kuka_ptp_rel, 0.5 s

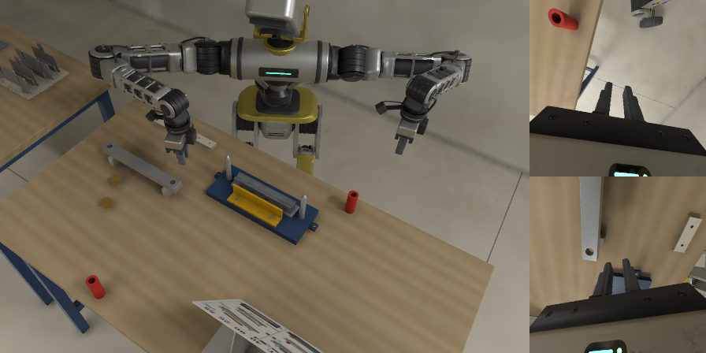R joints 114 70 -105 129 -79 92 155, 331 -266 112, 0 -1 -100, -99 13 0, 18. L joints 145 87 -121 125 106 -108 109, 300 360 172, 0 0 -100, -94 34 0, 20. Torso joints 361. Base. Camera 1222 12 1119, -64 -3 -77, -6 100 1

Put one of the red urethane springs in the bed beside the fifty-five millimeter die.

R: PTP_REL {A1 -0.33, A2 -2.08, A3 0.09, A4 -3.24, A5 -1.48, A6 1.74, A7 -6.36}
L: PTP_REL {A1 -1.90, A2 -3.92, A3 -0.53, A4 -0.58, A5 0.71, A6 3.78, A7 4.46}
L: GRIP(56.5)
SET_base({forward -0.4, left 0.0, turn_left -0.02})
